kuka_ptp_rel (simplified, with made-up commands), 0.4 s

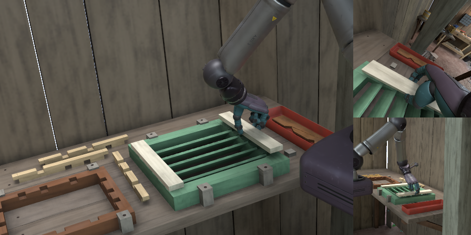R joints 15 50 35 104 107 -69 -14, 515 -32 71, 18 -2 -98, -17 -99 -1, 34, tips 15 22 124, 23 71 125, 5 71 125, -10 42 56, -22 42 51. Torso joints 699. Base. Camera -462 804 680, 78 -48 -40, -56 -82 -10

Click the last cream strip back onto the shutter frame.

PTP_REL {A1 -0.30, A2 0.58, A3 -0.21, A4 -0.13, A5 -0.32, A6 0.13, A7 0.50}
GRIP(19.1)
